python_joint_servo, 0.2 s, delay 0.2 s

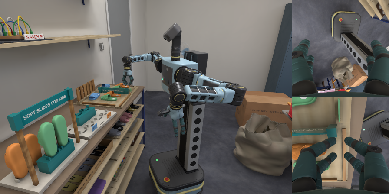R joints 72 105 -70 126 -84 89 51, 326 -420 119, 1 1 -100, -87 49 0, 14, tips 19 -15 131, 19 16 131, -19 16 131, -19 -16 131. L joints 101 118 -93 123 -68 104 -78, 242 413 138, -13 -37 -92, 6 -93 36, 112, tips 19 66 131, 19 -66 131, -19 -66 131, -19 66 131. Torso joints 658. Base. Camera 590 1121 594, -25 -90 -37, -96 28 -2
right.servo_j([1.255, 1.835, -1.218, 2.196, -1.469, 1.548, 0.892])
right.gripper.move(0.014)
right.move_thumb(0.019, -0.015, 0.131)
right.move_index(0.019, 0.016, 0.131)
right.move_middle(-0.019, 0.016, 0.131)
right.move_ring(-0.019, -0.016, 0.131)
left.servo_j([1.768, 2.057, -1.621, 2.142, -1.181, 1.816, -1.365])
left.gripper.move(0.112)
left.move_thumb(0.019, 0.066, 0.131)
left.move_index(0.019, -0.066, 0.131)
left.move_middle(-0.019, -0.066, 0.131)
left.move_ring(-0.019, 0.066, 0.131)
torso.move(0.658)
base.move(0.000, 0.000, 0.000)

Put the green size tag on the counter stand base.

right.servo_j([1.241, 1.985, -1.408, 2.133, -1.535, 1.374, 0.654])
right.gripper.move(0.015)
right.move_thumb(0.019, -0.014, 0.131)
right.move_index(0.019, 0.015, 0.131)
right.move_middle(-0.019, 0.015, 0.131)
left.servo_j([1.767, 2.057, -1.624, 2.142, -1.184, 1.813, -1.366])
torso.move(0.659)
